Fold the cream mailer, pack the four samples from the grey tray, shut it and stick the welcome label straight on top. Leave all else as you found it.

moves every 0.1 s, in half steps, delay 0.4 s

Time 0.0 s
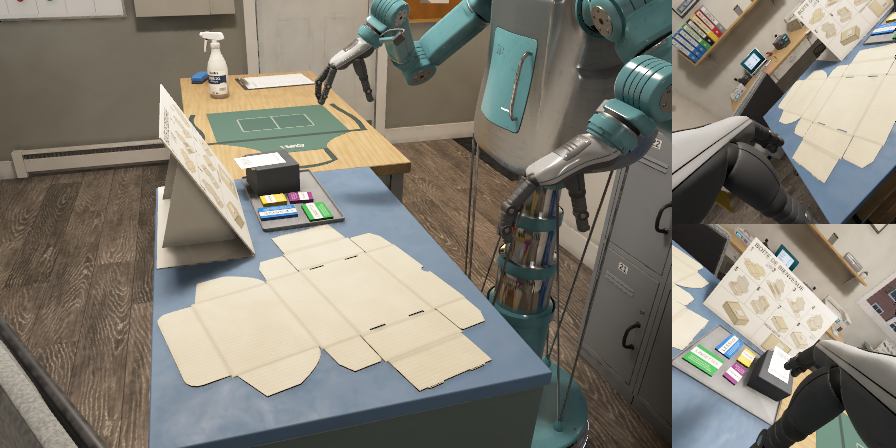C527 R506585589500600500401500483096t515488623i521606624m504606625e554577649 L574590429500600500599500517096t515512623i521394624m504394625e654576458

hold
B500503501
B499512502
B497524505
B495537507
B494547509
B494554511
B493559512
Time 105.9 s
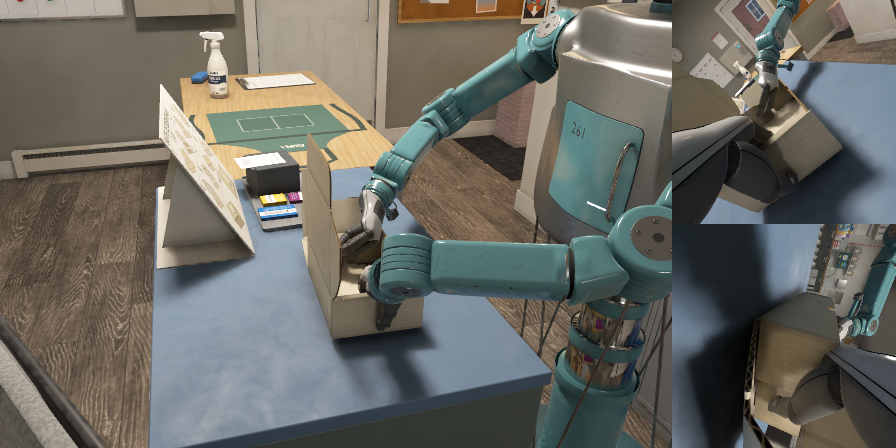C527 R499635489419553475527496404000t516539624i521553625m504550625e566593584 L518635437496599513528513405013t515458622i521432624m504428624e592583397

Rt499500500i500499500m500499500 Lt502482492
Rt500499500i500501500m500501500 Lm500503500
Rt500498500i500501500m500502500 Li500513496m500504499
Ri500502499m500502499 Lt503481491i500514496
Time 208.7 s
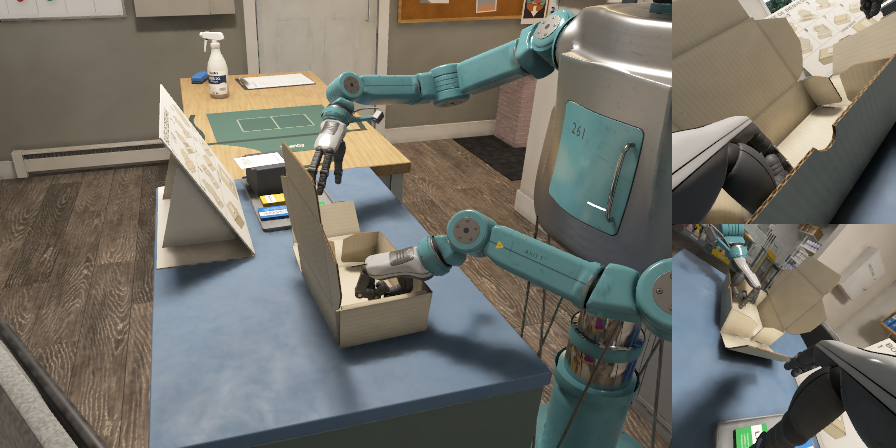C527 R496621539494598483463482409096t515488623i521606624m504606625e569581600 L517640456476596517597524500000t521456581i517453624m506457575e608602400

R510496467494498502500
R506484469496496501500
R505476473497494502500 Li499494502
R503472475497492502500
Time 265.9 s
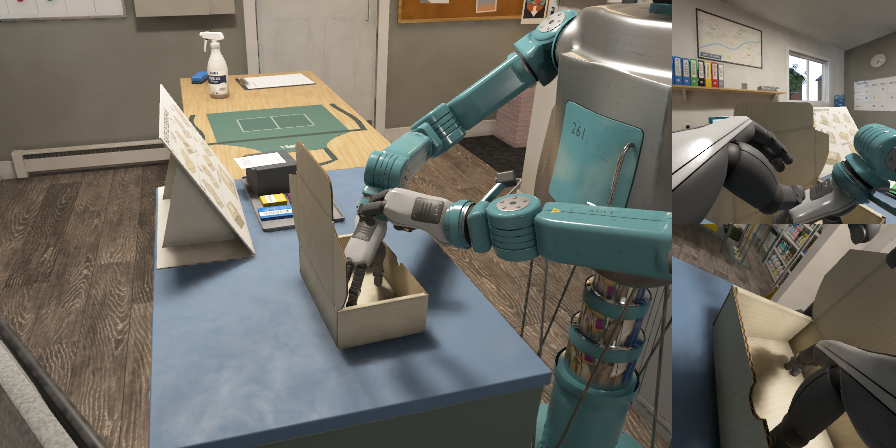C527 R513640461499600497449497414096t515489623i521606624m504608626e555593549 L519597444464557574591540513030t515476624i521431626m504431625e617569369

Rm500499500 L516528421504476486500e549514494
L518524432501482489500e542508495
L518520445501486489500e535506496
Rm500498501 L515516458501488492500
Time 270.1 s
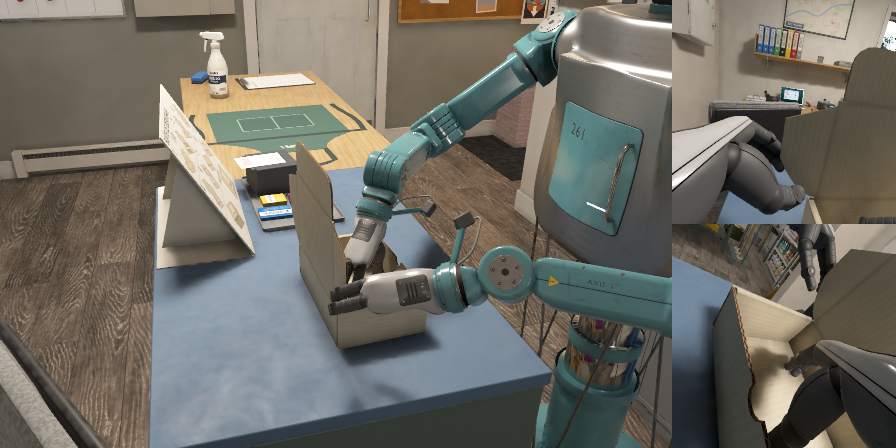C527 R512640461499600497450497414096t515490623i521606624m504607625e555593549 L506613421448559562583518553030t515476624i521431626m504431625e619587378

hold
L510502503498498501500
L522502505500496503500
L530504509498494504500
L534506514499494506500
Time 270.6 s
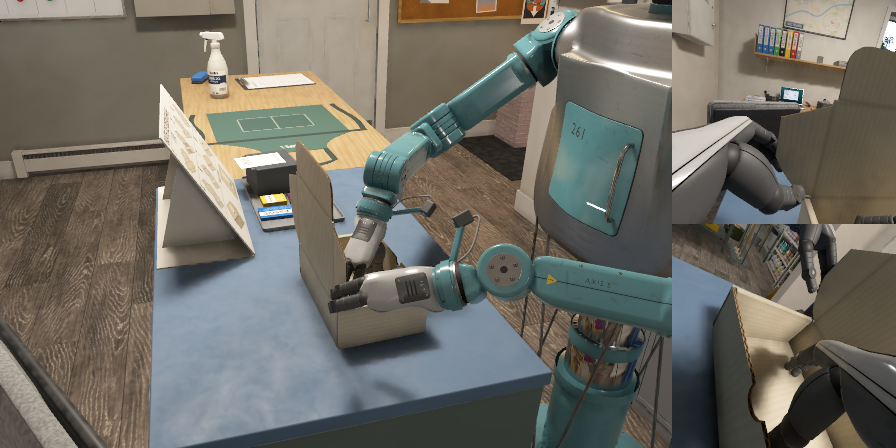C527 R512640461499600497450497414096t515490623i521606624m504607625e555593549 L506613421447559562583518553030t515476624i521431626m504431625e619587378

L533508520498492507500i501501499
Rm500495501 L533508525498490507500
L525506531498490507500i500504499
L517502538497488510500
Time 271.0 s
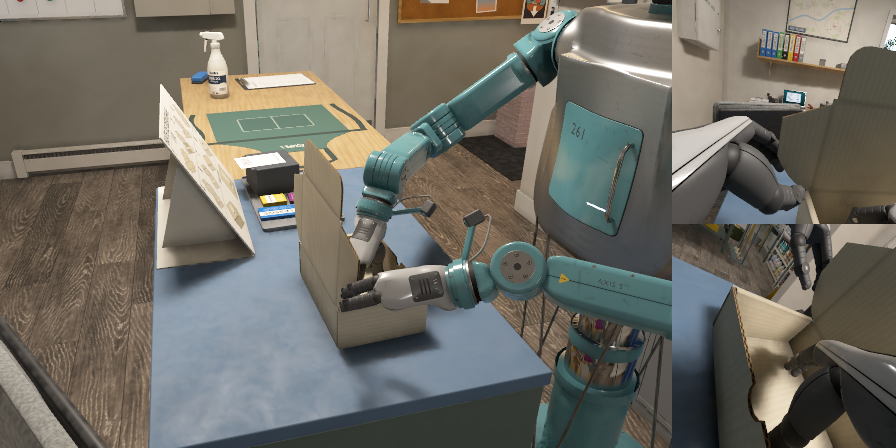C527 R512640461499600497450497414096t515490623i521606624m504607625e555593549 L511614423444558559581521555031t515476624i521429626m504431625e623591378

L506498543497488510500i500507499
L496496547497488510500i500507499
L486496547497488510500i500507499
L482498545497488510500e484534561
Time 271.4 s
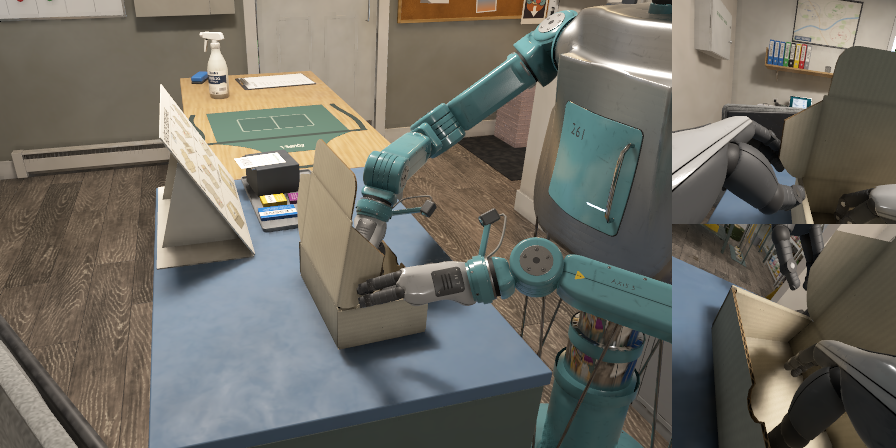C527 R512640461499600497450497414096t515489623i521606624m504606625e555593549 L517615427437556554575526561032t515476624i521427626m504431625e630599383

L475498543497490510500
L470500539496490511500i501503499
L465504533496490508500
L461504525496490508500
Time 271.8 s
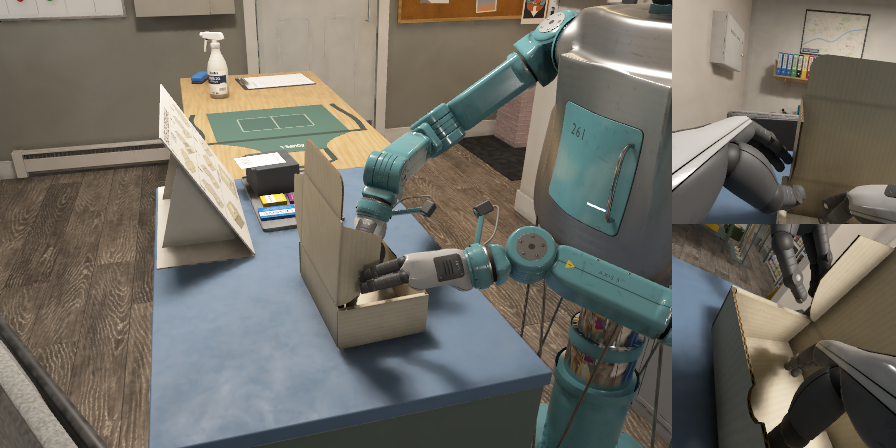C527 R512640461499600498450497414096t515490623i521606624m504606625e555593549 L516614435429553546567532567030t515476624i521431625m504431625e631608394

L460504517498490507500i501499501
L463504511498492507500i500498501
L468504505i500497501
L473504501500498503500i500496501m500499500
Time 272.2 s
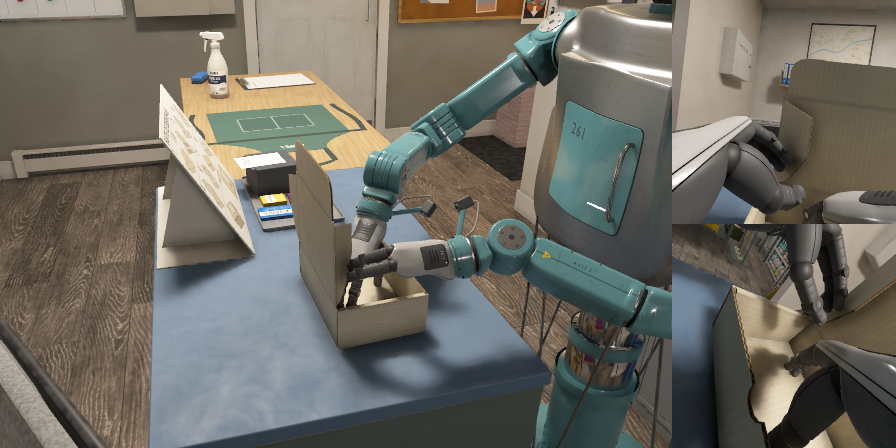C527 R512640461499600498450497414096t515490623i521606624m504606625e555593548 L509614442421548538559538572028t515476624i521435624m504431625e625614410

L482504499
L490502500
Li499499500
Lm500498501
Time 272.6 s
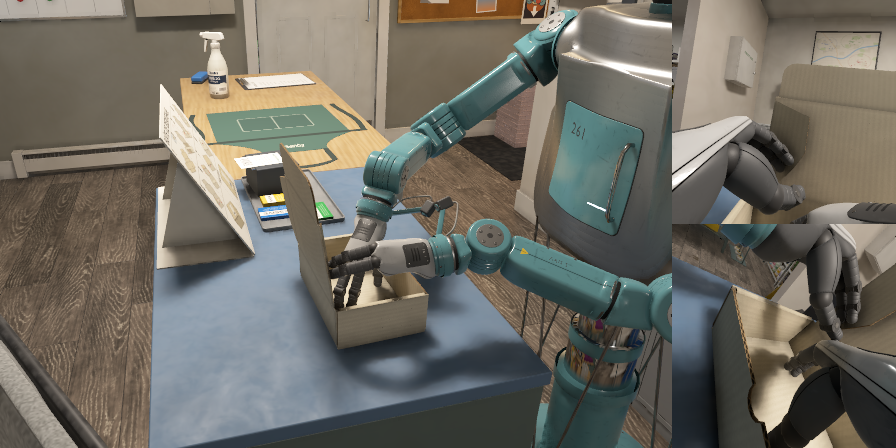C527 R512640461499600498450497414096t515490623i521606624m504607625e555593548 L503614443418546535554541573028t515476624i522433625m504432625e622615415

hold
Li500499500
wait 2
Rm501495501 Lm500497501
hold
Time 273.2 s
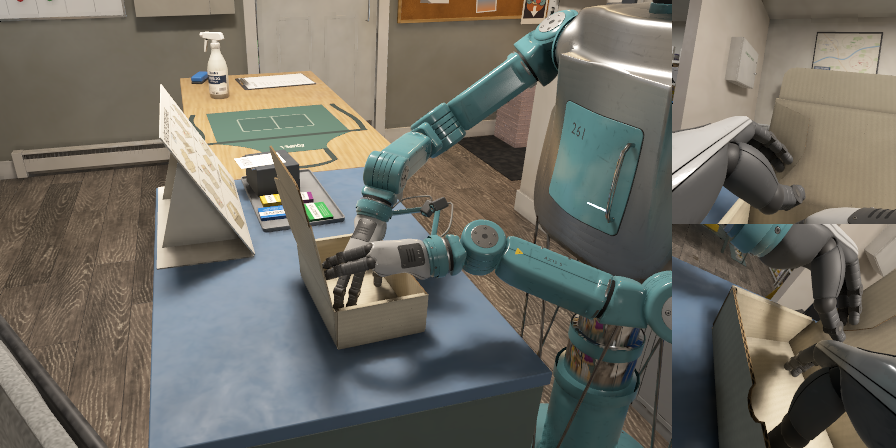C527 R512640461499600498450497414096t515490623i521606624m504607625e555593548 L502614443418546534554541574030t515475624i521431625m504432625e621615417

hold
Rm501494502
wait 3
Rt500513503i500490501m500493500 L523500500502506496500t500506500i500495500m500490501e516498472
Rt500518502i500485501m500488500 L549500497502510493500t500512500i500489500m500484501e534498453
Ri500486501 L557500488503512490500t500516500i500482500m500481500e542492441
Ri500488500m500487501 L549502479503514490500t500518500i500477499m500482499e538484435
Rt500515501i500488500m500487501 L539502469504516489500t500518500i500474497m500485499
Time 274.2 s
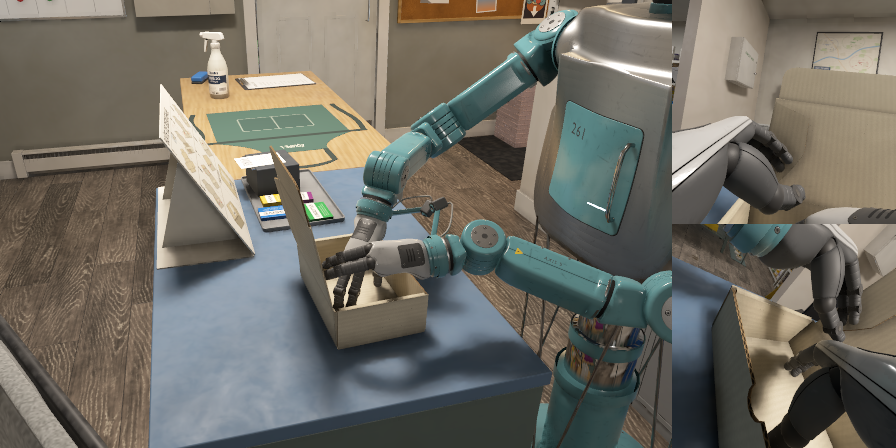C527 R512640461499600497449497414096t516490623i521605624m504607625e555593548 L502614443418546535554541574030t515476624i521430625m504431625e620615417

Rt500514501i500488500m500487501 L533504461504516489500t501514500i500476496m500486499
Rt500514500i500488500m500488500 L526502456504514489500t500514499m500488500
R501512504t500513500i500488500m500488500 L522500454501514489500t500510498i500498500
R505474506t500513500i500489500m500488500e490488510 L536494461497516490500t500506499i500504502
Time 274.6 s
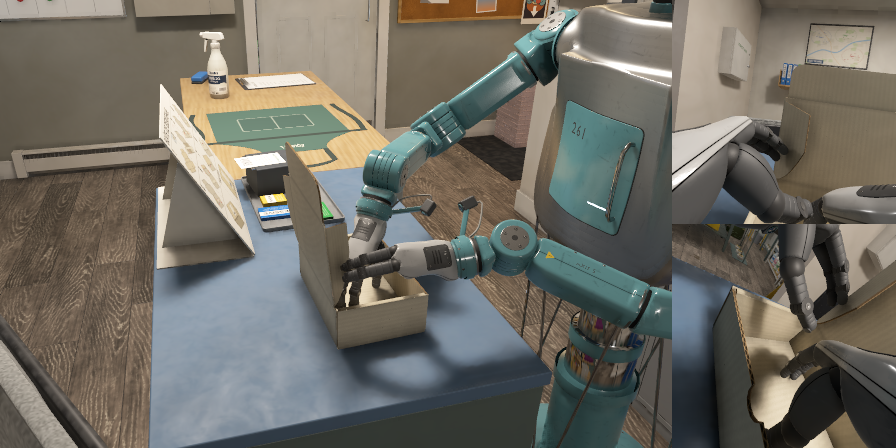C527 R513640461500600499450499414078t515499624i521586625m504597625e555592548 L514614440425550544564535569078t515497625i521404625m504406625e629612402

R509432508t500513500i500494500m500488500e481474518 L550490473490516490500
R510396513496504501500t500511500i500496500m500488500 L547486491481520489500
R510396525492508499500t500510500m500493500 L528486503474522490500
R504420548485516497500t500503500m500495500 L515488509471524490500
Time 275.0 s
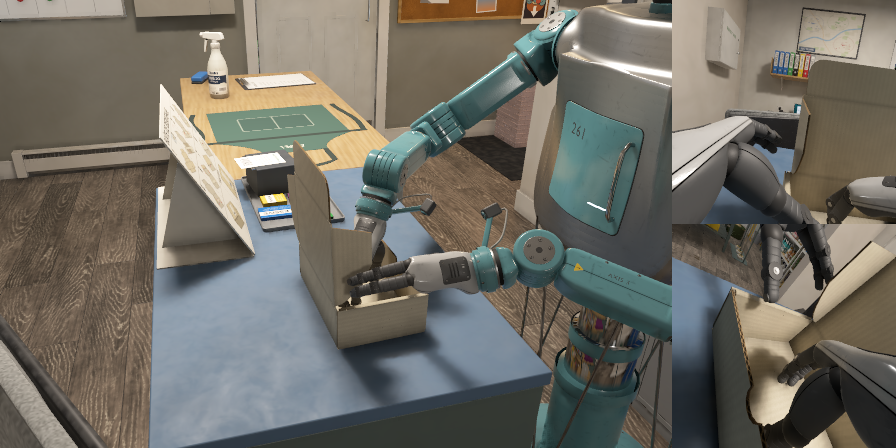C527 R513639461500600499449499414057t515509624i521576626m504584625e555592548 L519614432433554551572530563096t515512623i521391622m504394625e633607391

R498446565478522497500t500503500m500497500 L510490513471524490500
R497464574472526497500t500503499i500497499 L511490514473524491500
R497470577472526497500t501514497i500491497m500496498 L510490515473522491500
R496472575472526497500t501500500i500499500m500499500 L508490514473522488500
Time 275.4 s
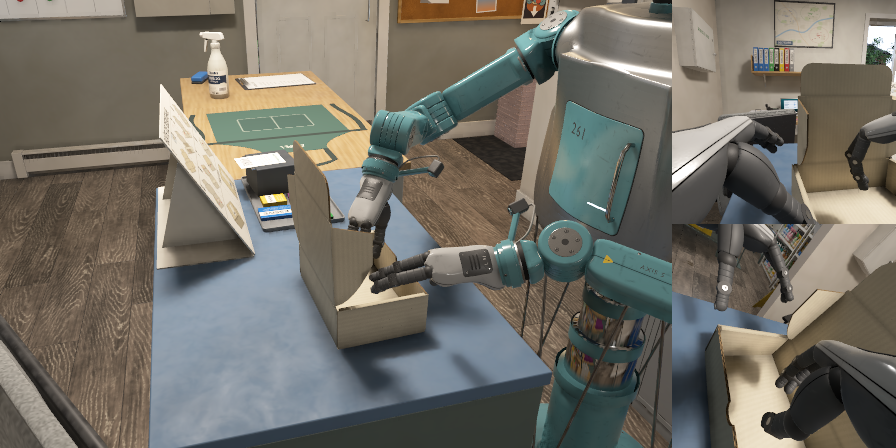C527 R515620465500600495446496416034t515522624i521569626m504572625e551587554 L528612431444566550582532548096t515512623i521394624m504394625e636596379

R496474575472526497500t500505500i500498500m500498500 L508490514473524488500
R497474574472524497500t499495502i500506502m500501501 L510490515473524491500
R497474574472524497500i500504501 L510490515473522491500
R493478569471526495500 L508488517473522491500e465464494
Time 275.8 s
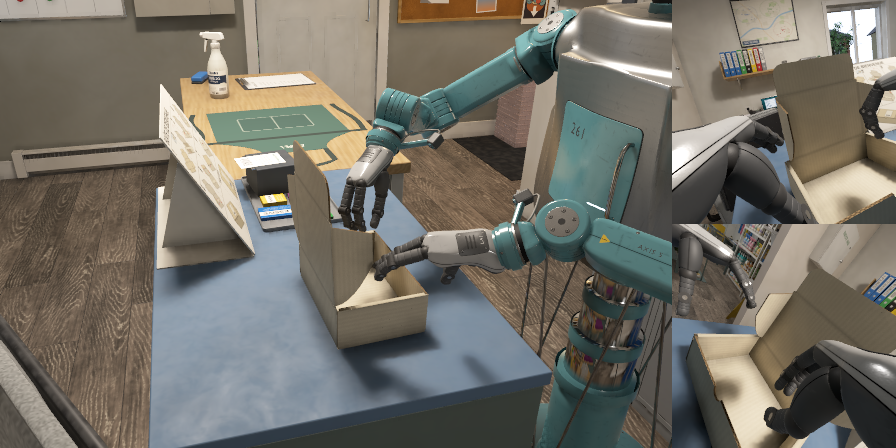C527 R514612479499597476432482429021t516529623i521564624m504568624e556590571 L530611433457579544590534527096t515512623i521394624m504394625e631586373

R484484564471526495500t500498500m500501500 L508490517474522490500
R468492550471524492500 L505494509482514494500
R451502538472520487500 L502498503
R439512526471518482500
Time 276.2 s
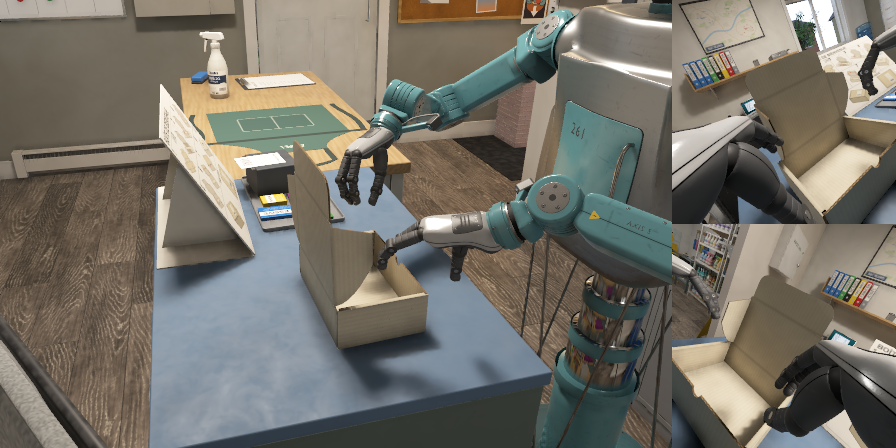C527 R513606496494589454418470451028t515525625i521569626m504569625e569591591 L533609436471590531595530502096t515512623i521394624m504394625e623577370

R428518519471518482500e494506489
R426520516471518482500
R426520516471518482500
R427520514471518482500
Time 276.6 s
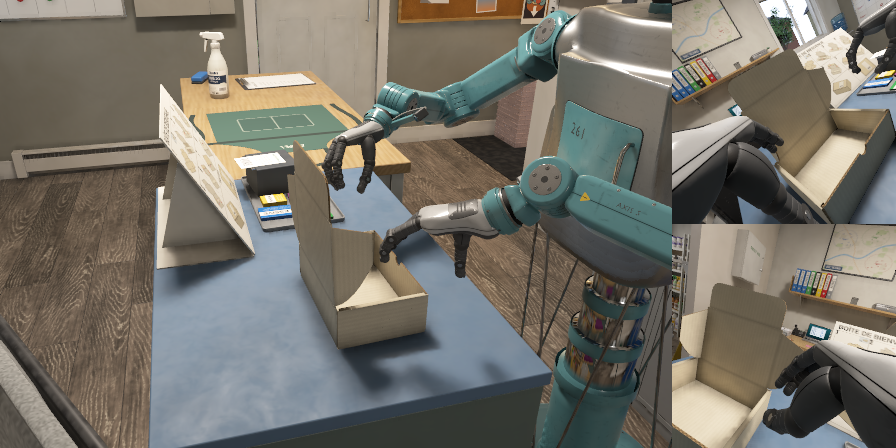C527 R504605504493578438410469471030t515524624i521569626m504569625e574592596 L534608437475593526596527494096t515512623i521394624m504394625e620575370

R432520513474516483500
R456512509483512488500
R482506504
hold
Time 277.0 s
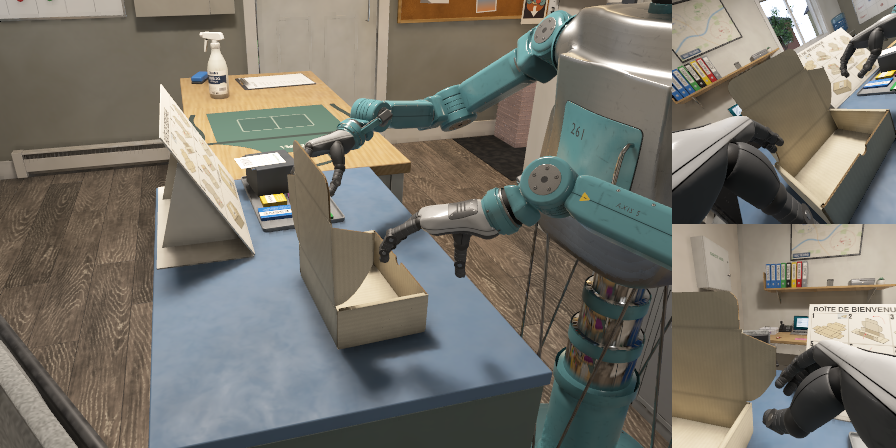C527 R489609506494564423403477488030t515524624i521569626m504569625e571593592 L534608437475593526596527494096t515512623i521394624m504394625e620575370

hold
hold
R496506485 L472508530489510493500
R492510471 L448516559482520486500
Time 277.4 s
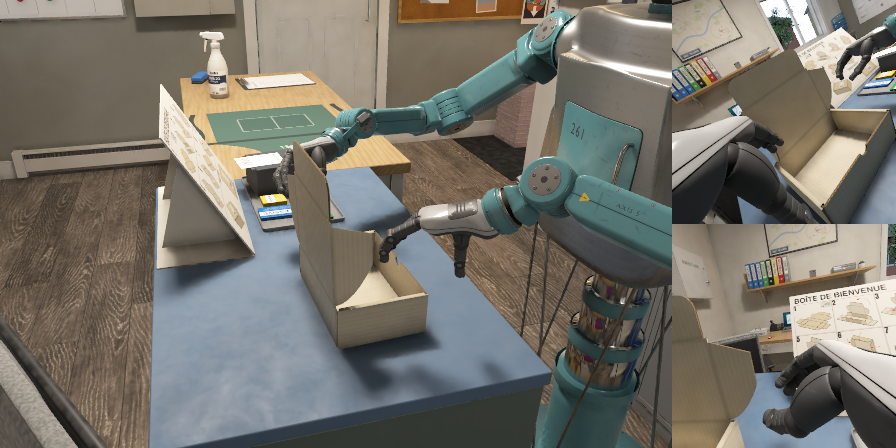C527 R483610507494558419402482495030t515524624i521569626m504569625e569594589 L534608437475593526596528494096t515512623i521394624m504394625e620575370

R488514466 L434520578476526483500
R490514472 L433520576475526484500
R497508474 L436518576475526484500
R500506474 L439522571478524485500e409474588
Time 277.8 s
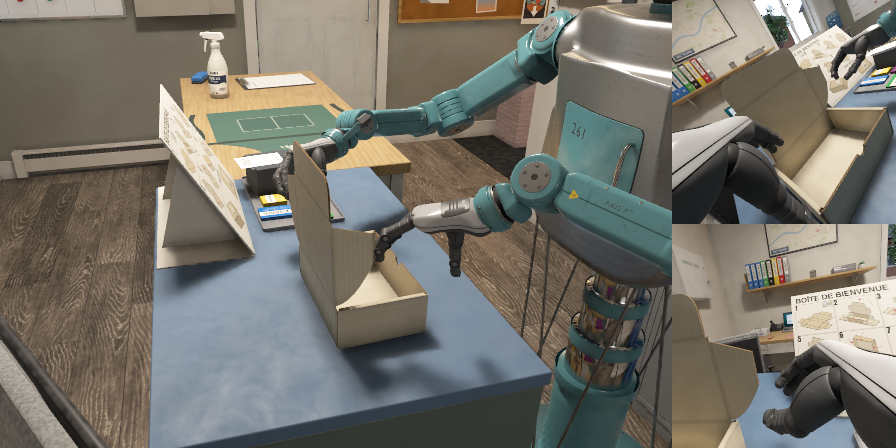C527 R483610505493558419402481495030t515524624i521569626m504569625e569594588 L531609441479595523596524489096t515512623i521394624m504394625e617575372

R501506476 L450544560480520488500
R502504480 L462568543485514491500
R506502482 L480588523
R508500484 L493592508
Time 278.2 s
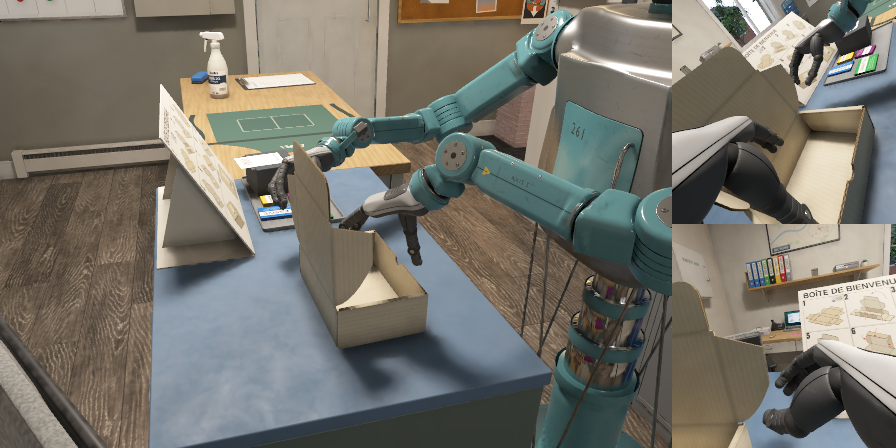C527 R481613499493558419402481495030t515524624i521569626m504569625e567596582 L518614456494599508594508468096t515512623i521394624m504394625e594573387

R507500487 L502582499501500502500
R506500488 L503564498
R504500489 L502546499
R505500491 L500534500
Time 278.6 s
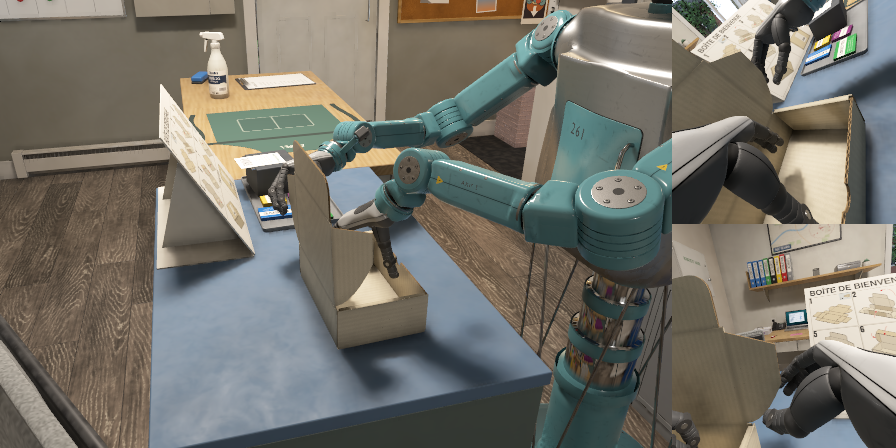C527 R482614495493558419402481495030t515524624i521569626m504569625e567598579 L511628464501600500591499460096t515512623i521394624m504394625e584574402

L502524499
R499502498 L503522498498500497500
hold
Lm501497501
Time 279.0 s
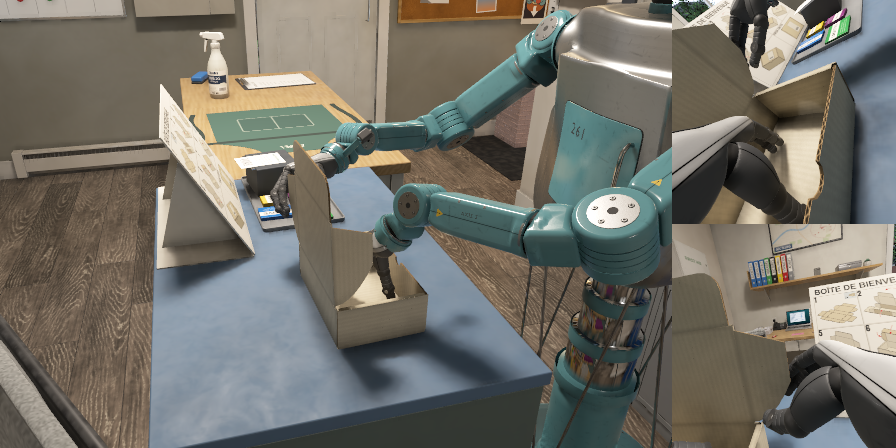C527 R483613492493558419402481495030t515524624i521569626m504569625e567599577 L511639464499600500591501459096t515512623i521394624m504395625e586581405

hold
R497500500 Lm501496501
hold
R494502499 Lt499499500m500495501
hold
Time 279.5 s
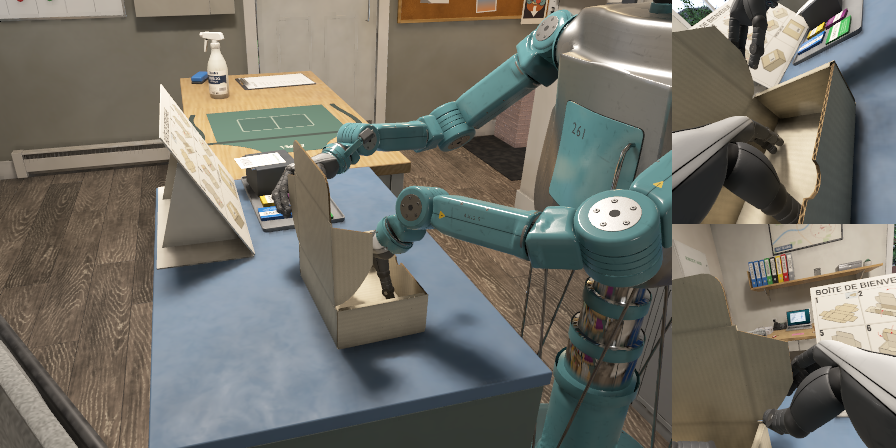C527 R484613492493558419402481495030t515524624i521569626m504569625e567599577 L511640464497600500591503459096t516513623i521394624m504396625e587581405

Lt500498500
Lt502499500m501494500
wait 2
Lt502499500m500493500
R498502501
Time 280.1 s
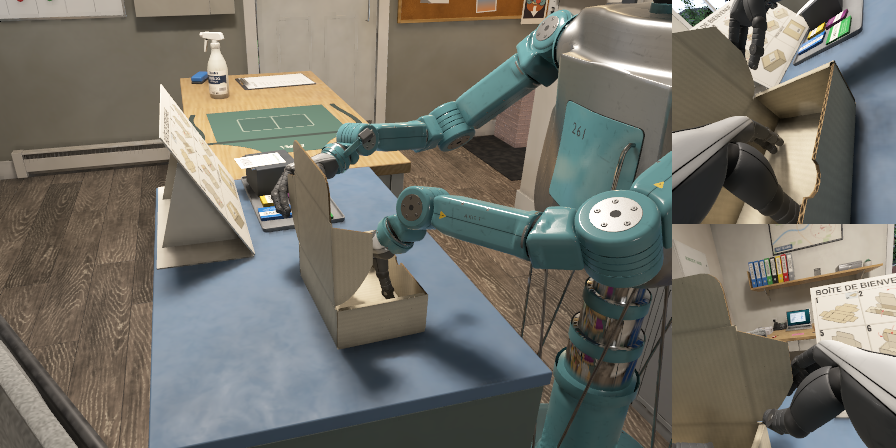C527 R483613492493558419402481495030t515524624i521569626m504569625e567599577 L511640464496600500591503459096t515512622i521394624m504395625e587582404

R508502507498502501500 Lt501500499
R519502511500504503500 Lt500502499
R530504512498506504500 Lt500505498m500493500
R536506510499506506500
R538508506498508507500 Lt499503498
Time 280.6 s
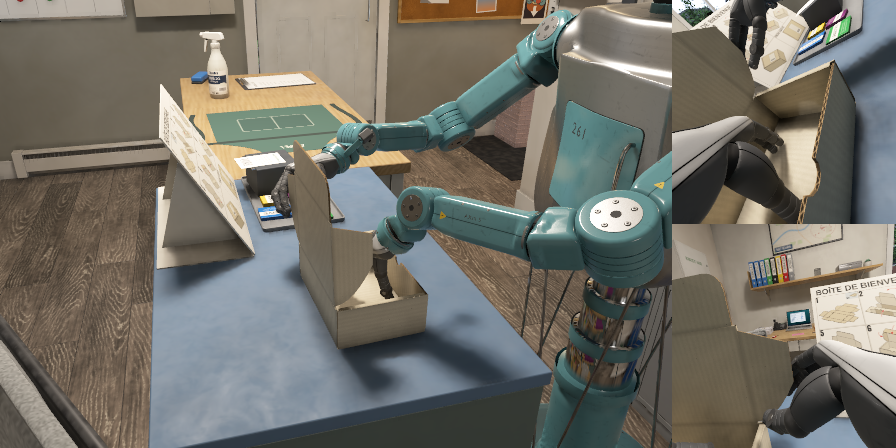C527 R484613492493558419402481495030t515524624i521569626m504569625e568600577 L511640464496600500591504459096t517512622i521394624m505394625e587582404

R539508497496510508500i500498499 Lt498501499m499496501
R538506487496512508500 Lt498499501
R534502478496512508500i501495499m500498500 Lt499497503m499497501
R526500469496512508500i501494499 Lt500497503m500498501
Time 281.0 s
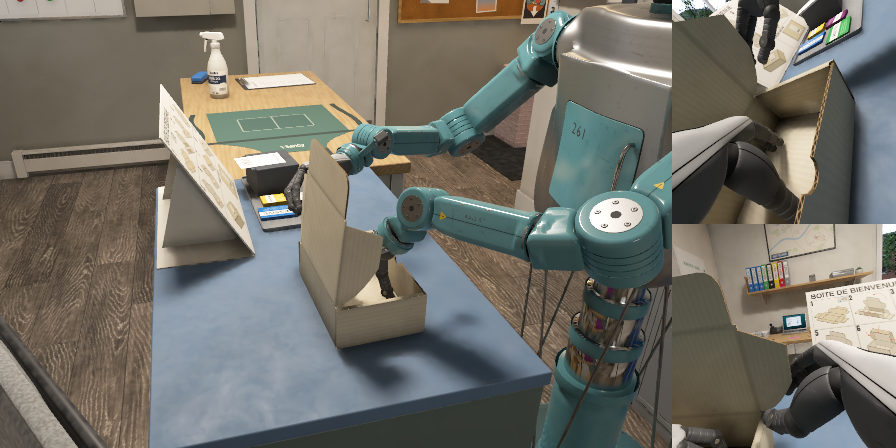C527 R490614494487557419403477499032t515524624i521571626m504570625e574603579 L511640464496600501591504459096t517516620i521394624m504392625e587582404

R520498461497512510500m499500500 Lt500496502m500499500
R515496455497512510500i500494499 Lm500501500
R510498454496512508500m500501500 Lt501495501
R503500452496510508500i500495499e521516440 Lt501494502m500502501
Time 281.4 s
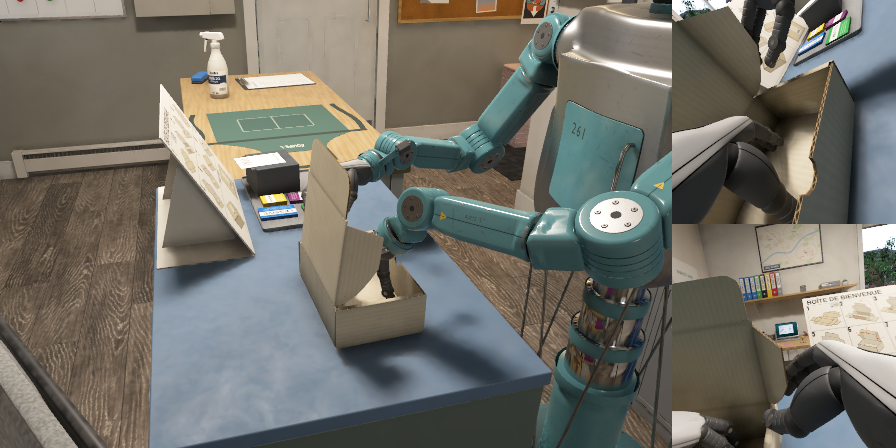C527 R497615492477554419404472508031t515524624i521572626m504569625e585612575 L511640464496600501591504459096t515516621i521394624m504390625e587582404

R496502452497510510500e512508444 Lm500503501
R487502454497510510500e510504439 Lt501494502m500504502
R484504457496510508500i501500500e511502433 Lt501493502m500505502
R477506462498510507500i501501500 Lm500505502
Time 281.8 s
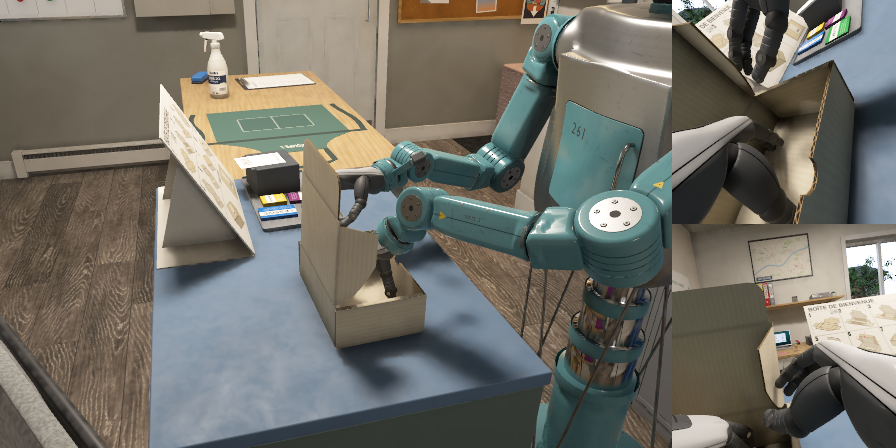C527 R499614484466551421407466518030t515524624i521568625m504569625e593618561 L511640464497600500591503459096t515515622i521394624m504389624e587582404

R475506469499508506500i500503501 Lt501493502m500506502
R476504476e486494470 Lm500507502
R479504483500502503500i500503501e481494489 Lm500508502
R485504491 Lm500509502
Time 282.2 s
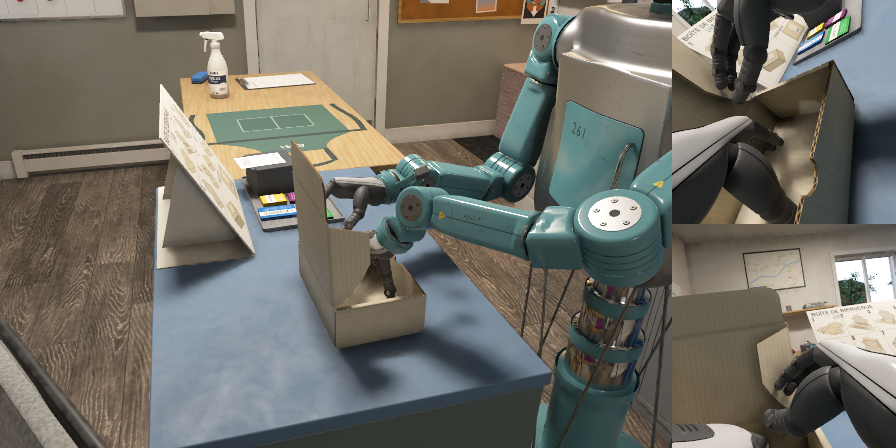C527 R497614476457547423411461525028t515524624i521565624m504570625e596620549 L511640464497600500591503459096t515514622i521394624m504390625e587581405

Ri500501500
Lm501510502
Lt501493502
Lm501511502
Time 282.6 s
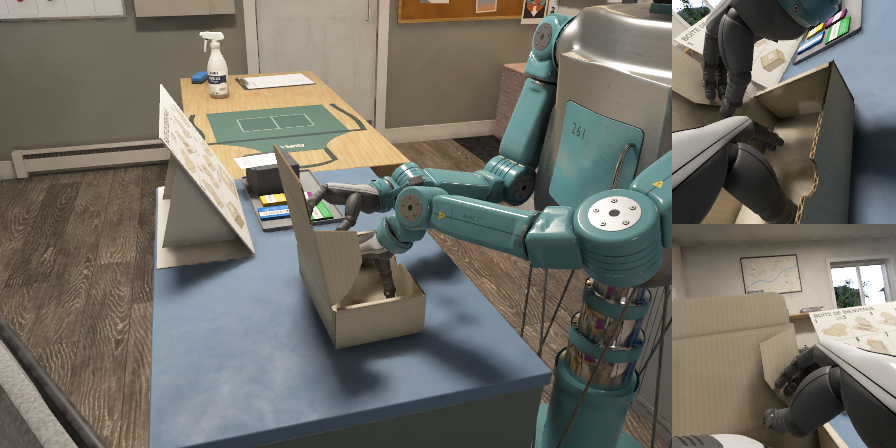C527 R493614472453545424414459528029t515524624i521568625m504569625e595619542 L511640464497600500591503459096t515513623i521394624m504390625e587581405

Lm501511503
Rm500502501 Lt501493502m501512503
Lt501492502
Lm501513502
Rm500502501 Lt501492502
Lm501514502
hold
Rm500503501 Lt501494501m501514502
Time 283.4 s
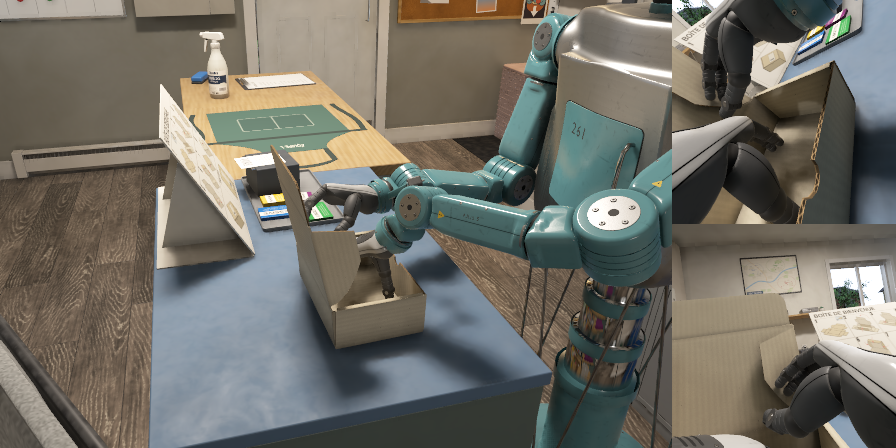C527 R492614472453545424414458528029t515524624i521569625m504569625e594619541 L511640464497600500591503459096t515511623i521394624m504391625e587581405

hold
Lt500496500
Lt500497500
Lm500513502
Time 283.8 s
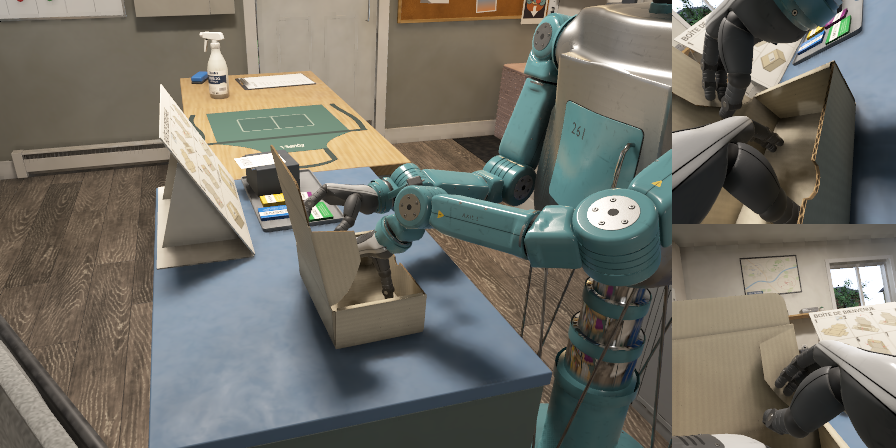C527 R492614472453545424414458528029t515524624i521569625m504569625e594619541 L511640464497600500591503459096t515511623i521394624m504392625e587581405

hold
R504502505500498497500t500505500i500496500m500496500
R522500518501496494500i500495500m500495500
R534502534502492493500t500505500i500495500m500494500
R534500542503488490500t500504500i500496500m500494500
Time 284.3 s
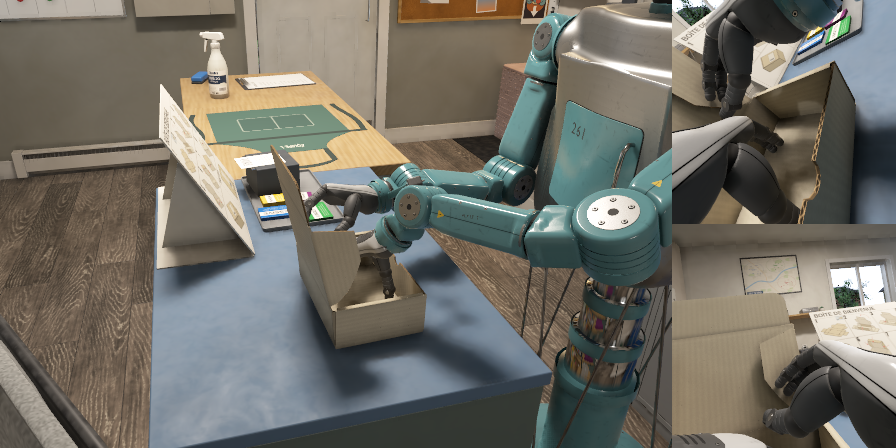C527 R492614472453545424414458528030t515524624i521569625m504569626e594619541 L511640464497600500591503459096t515510623i521394624m504394625e587581405

R522502547503486490500t500504500i500496500m500494500
R510502548504484489500t500504500i500496500m500494500 Lm500512503
R501504550504484489500t500504500i500495500m500494500 Lm500511503
R493502549504486489500t500504500i500495500m500494499
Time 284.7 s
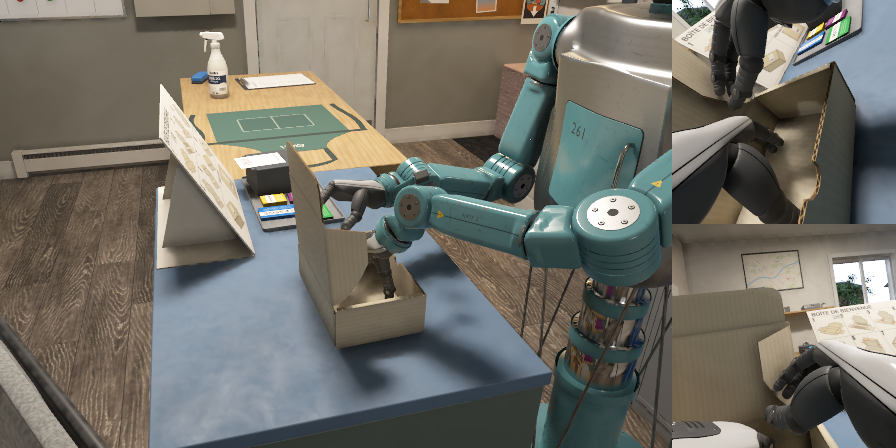C527 R498614477458547423411461525019t515530624i521563625m504564626e596620548 L510640464497600500591503459096t515510622i521394624m504394625e587581405

R492490547505488491500t500505500i500495500m500494499
R503460546512488493500t500505500i500495500m500495500
R513436538521488494500t500505500i500495500
R513430520529490495500t500505500i500496500m500499500e442444549 Lm500510501
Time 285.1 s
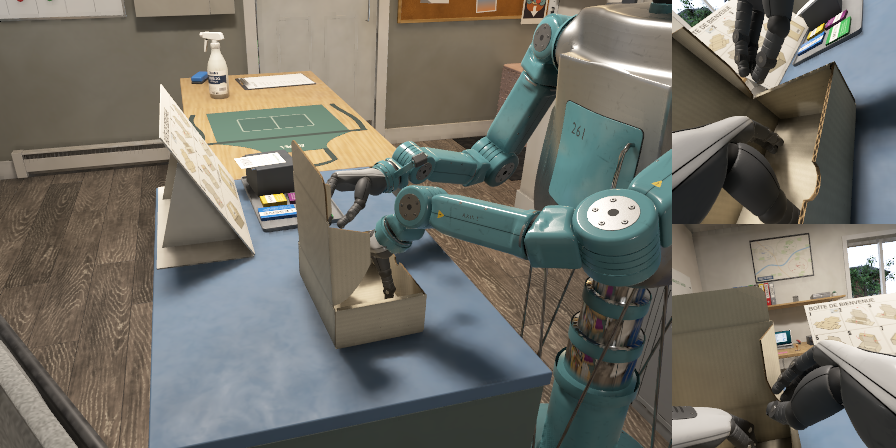C527 R500615487470552420406468514008t515534624i521558625m504556626e591617566 L510639464497600501591503459096t515510622i521394624m504395626e587581405

R509432505533490497500t500505499i499496499m500498499
R507432502536492497500t501515494i499489495m500495497 Lm501509501
R508434501536492497500t502520492i499486494m501494497
R508434501536490497500t502512495i499491496m500497498 Lt501497501
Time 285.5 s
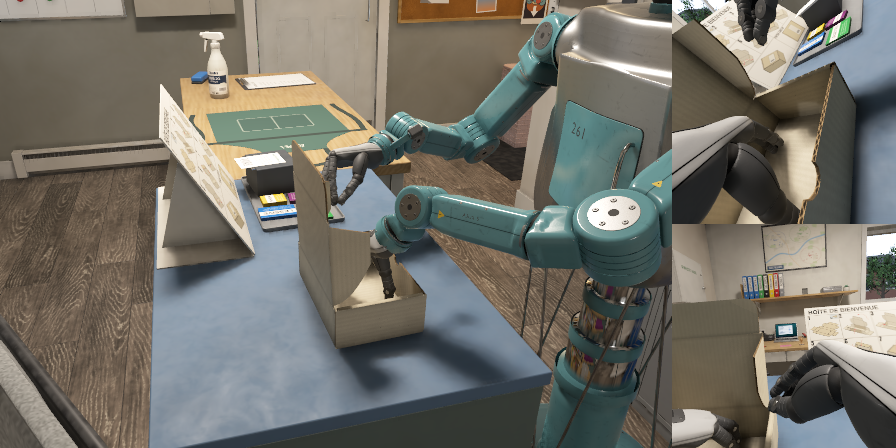C527 R502606496479562424404471504000t515540625i521552626m504550626e583608581 L510639464496600501591503459096t515510622i521394624m504395626e587581405

R506434498536490497500t501502499i499498499m500501500 Lm500509502
R503434495536490497500t500501499i498499499 Lm500508502
R498434481533492497500t500501499
R483436460531492494500
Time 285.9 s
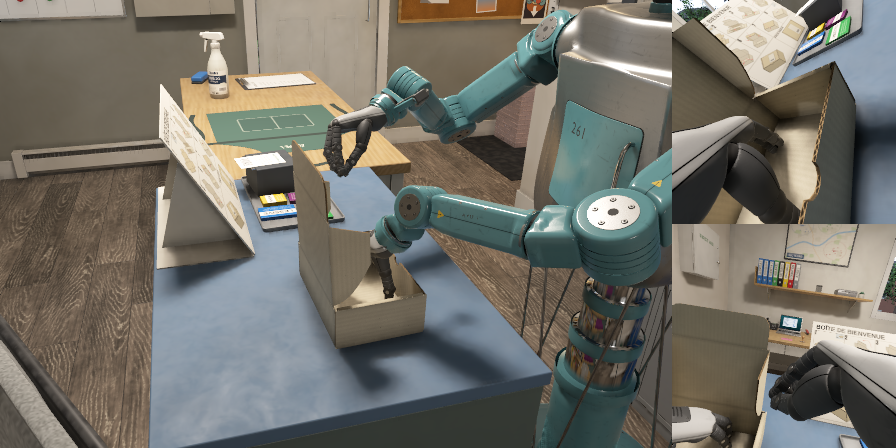C527 R504591497485581443404474489000t515544624i523550625m504549624e566594583 L510640464497600500591503459096t515510622i521394624m504395625e587581405

R470442437527494492500m500499500 Lt501498500
R461450421522494493500
R456458415518496494500i500498500
R455460414515498493500 Lm500508501
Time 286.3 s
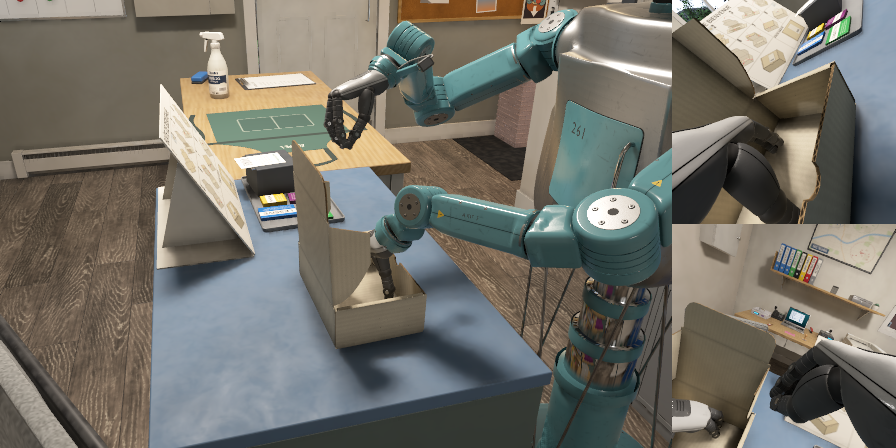C527 R505579495489591461404479479000t515542624i521551625m504550624e555585577 L510639464497600500591503459096t515510623i521394624m504394625e587581405

R453460412515498493500
R452460410513498494500 Lm500507501
R460468424512498496500 Lm500507502
R476482457
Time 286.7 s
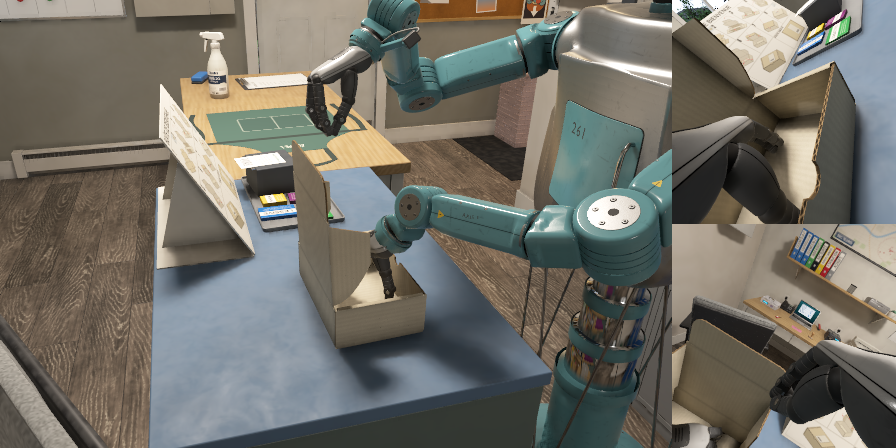C527 R497569480496597476404489473000t515541624i521552626m504549625e543570557 L511639464497600500591503459096t516510622i521394624m504394625e587581405

R489496486
hold
Ri500497499
hold
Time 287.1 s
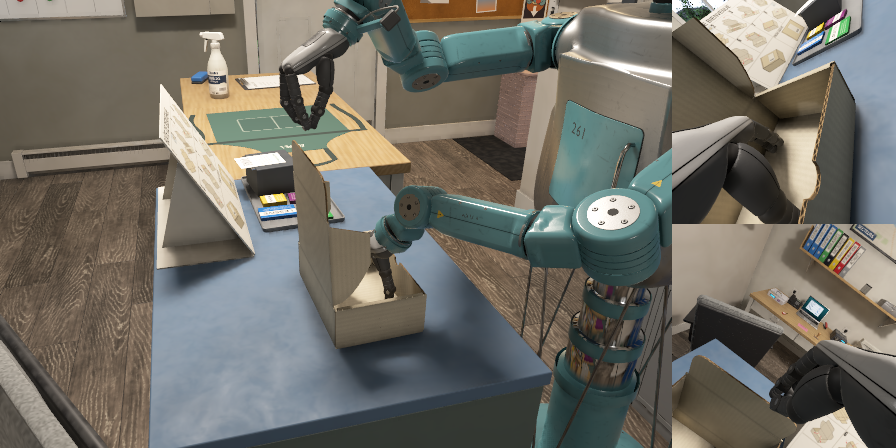C527 R490561463501599486404497471000t515541624i522551626m504549625e542552533 L511640464497600500591503459096t516509622i521394624m504394625e587581405

Rt501503499 Lm500507502
Ri499498499
R497504500
hold
hold
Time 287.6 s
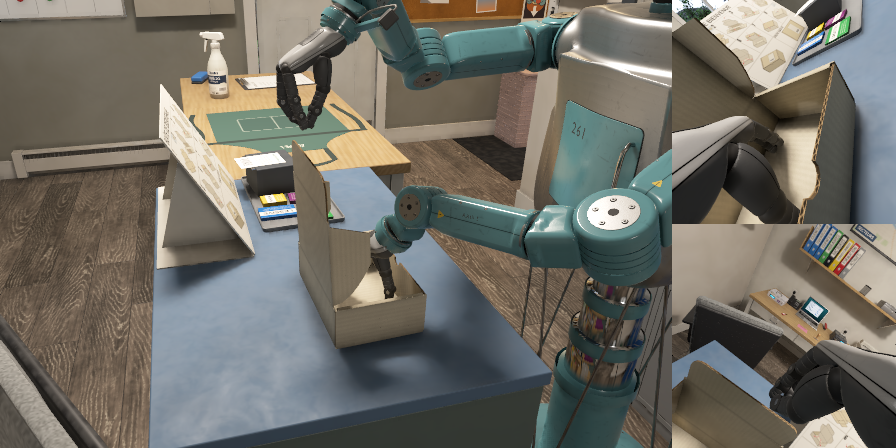C527 R489562463500599485404496471000t515541624i522551626m504549625e542552533 L511640464497600500591503459096t515509622i521394624m504394625e587581405

hold
Lm500506501
hold
hold
Lm500506502
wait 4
R496510498
R492518496
R486524496t500503499
